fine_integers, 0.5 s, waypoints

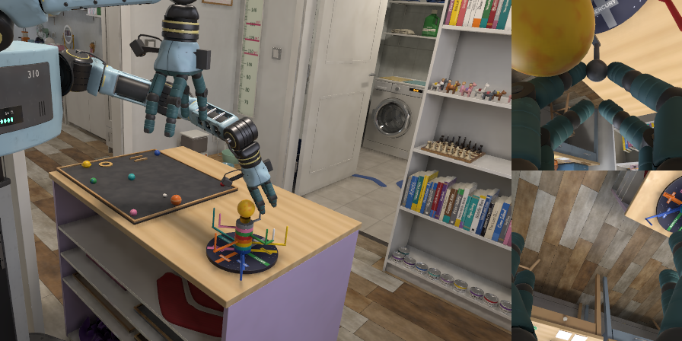R 563 -93 1218, 0 0 -100, 0 100 0, 112, tips 19 -66 131, 19 66 131, -19 66 131, -19 -66 131. L 651 274 917, 33 23 -91, -56 83 1, 14, tips 18 15 131, 19 -15 131, -19 -10 130, -19 10 130. Base. Camera 889 -736 1400, -25 90 -35, 95 30 9
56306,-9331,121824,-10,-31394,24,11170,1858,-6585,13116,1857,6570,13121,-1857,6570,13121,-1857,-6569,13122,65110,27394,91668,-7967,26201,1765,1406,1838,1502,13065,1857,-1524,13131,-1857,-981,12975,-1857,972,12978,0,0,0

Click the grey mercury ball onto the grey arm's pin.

56320,-9316,121811,-10,-31395,17,11170,1858,-6583,13117,1857,6567,13123,-1857,6567,13123,-1857,-6567,13123,65137,27409,91929,-7964,26200,1772,38,1848,1054,12929,1857,-756,12912,-1857,-327,12731,-1857,318,12735,-10,4,4
